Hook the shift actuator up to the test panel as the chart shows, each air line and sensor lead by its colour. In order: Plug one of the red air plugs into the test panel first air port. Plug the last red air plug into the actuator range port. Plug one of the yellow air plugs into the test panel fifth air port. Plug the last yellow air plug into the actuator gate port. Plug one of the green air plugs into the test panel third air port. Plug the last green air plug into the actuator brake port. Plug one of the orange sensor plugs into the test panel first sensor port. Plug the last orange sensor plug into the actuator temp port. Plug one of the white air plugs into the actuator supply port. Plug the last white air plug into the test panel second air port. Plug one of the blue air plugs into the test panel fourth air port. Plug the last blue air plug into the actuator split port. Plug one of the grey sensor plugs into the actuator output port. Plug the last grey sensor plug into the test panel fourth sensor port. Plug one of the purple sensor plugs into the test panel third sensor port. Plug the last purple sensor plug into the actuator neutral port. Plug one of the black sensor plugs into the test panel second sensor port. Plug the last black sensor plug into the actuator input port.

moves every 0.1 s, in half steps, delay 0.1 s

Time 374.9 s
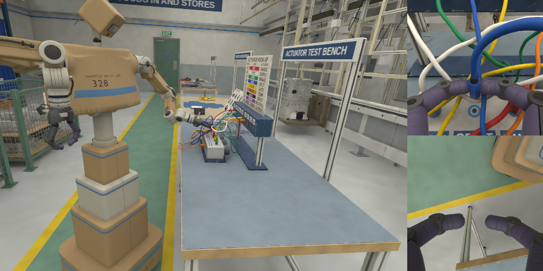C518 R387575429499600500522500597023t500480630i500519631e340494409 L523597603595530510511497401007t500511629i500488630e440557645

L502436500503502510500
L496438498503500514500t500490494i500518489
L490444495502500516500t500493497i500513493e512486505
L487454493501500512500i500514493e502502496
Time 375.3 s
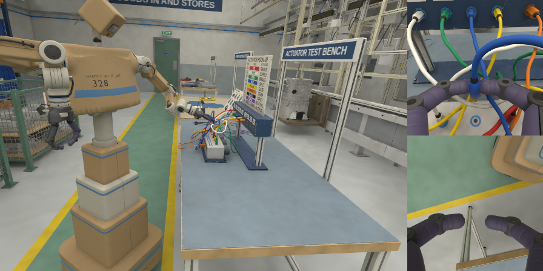C518 R387575429499600500522500597023t500480630i500519631e340494409 L523587603592538510511500401007t500511629i500488630e442553647

L490472495501502506500t500491496i500516491e499508494
Lt500490494i500518489e499508494
L498498502i500517489
Lt500494497i500511494
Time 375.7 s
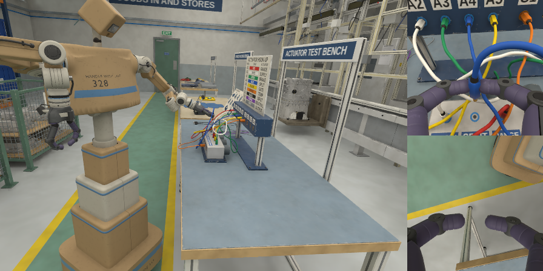C518 R387575429499600500522500597023t500480630i500519631e340494409 L521581602590543509510502400007t500512629i500488631e442553647

Lt500495498i500510495
hold
hold
hold
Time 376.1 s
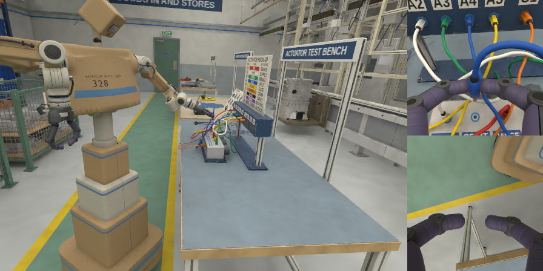C518 R387575429499600500522500597023t500480630i500519631e340494409 L521581602590543509510502400008t500512630i500488631e442553647

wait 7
L480512502498498496500
L465528506499498492500e459536490
L469542507499498488500t500494496i500512493e447540490
L483550504497498486500t500492496i500514492e449536489
